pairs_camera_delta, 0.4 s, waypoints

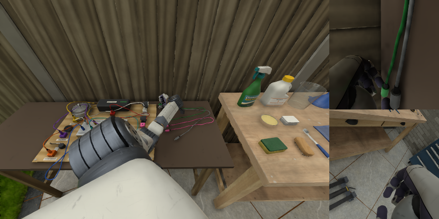R 538 468 24, 0 73 68, 85 -36 38, 6, tips 18 32 106, 18 62 108, 7 44 74, -10 40 66, -22 39 59. L -40 -36 969, -74 36 57, -22 67 -71, 10, tips 18 -29 107, 18 -64 108, 7 -44 74, -10 -40 66, -22 -39 60. Base. Head 58 43. Camera 1448, 0 -73 -69

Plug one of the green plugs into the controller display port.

R: position x=+0 y=+0 z=+0 grip=+1 thumb thumb_x=+0 thumb_y=+0 thumb_z=+0 index index_x=+0 index_y=+0 index_z=+0 middle middle_x=+0 middle_y=+0 middle_z=+0 ring ring_x=+0 ring_y=+0 ring_z=+0 little little_x=+0 little_y=+0 little_z=+0 | L: position x=+0 y=+5 z=+8 rotation rx=+0.0 ry=+0.1 rz=-0.1 thumb thumb_x=+0 thumb_y=+1 thumb_z=+0 index index_x=-1 index_y=-1 index_z=-1 middle middle_x=+0 middle_y=+0 middle_z=+0 ring ring_x=+0 ring_y=+0 ring_z=+0 little little_x=+0 little_y=+0 little_z=+0 | base forward=+0 left=+0 turn_left=+0.0 | head pan=-0.1 tilt=+0.0
